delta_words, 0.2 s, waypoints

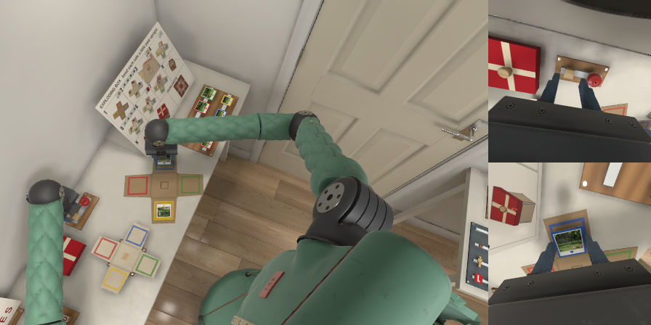R -159 1237 527, 0 100 0, 100 0 7, 55. L -444 1204 291, 0 100 0, 36 1 93, 38. Base. Camera 2076, 11 92 39, 99 -12 0

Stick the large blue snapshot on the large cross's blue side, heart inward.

R down 2 tipaway 0 close 3 L right 0 tipaway 0 B500500500
